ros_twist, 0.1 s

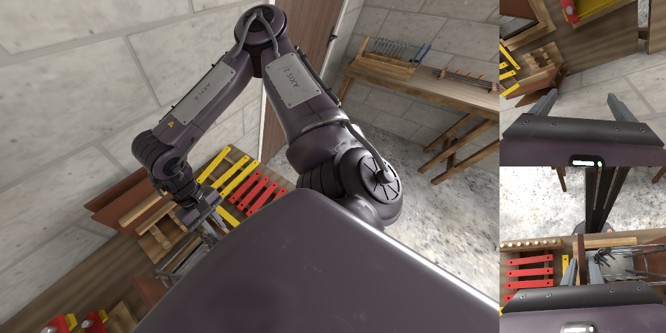R 265 -108 264, -50 0 -87, 0 100 0, 21. L 545 263 424, 21 -10 -97, 43 90 1, 96. Base. Camera 103 -55 756, 38 -46 -80, -77 -64 0

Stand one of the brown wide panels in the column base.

right_twist: {linear: {x: 0.000, y: -0.006, z: 0.082}, angular: {x: 0.00, y: 0.00, z: 0.00}}
right_gripper: {position: 0.021}
left_twist: {linear: {x: 0.024, y: -0.244, z: -0.107}, angular: {x: 0.13, y: 0.15, z: -1.01}}
left_gripper: {position: 0.063}
cmd_vel: {linear: {x: 0.000, y: 0.000}, angular: {z: 0.00}}
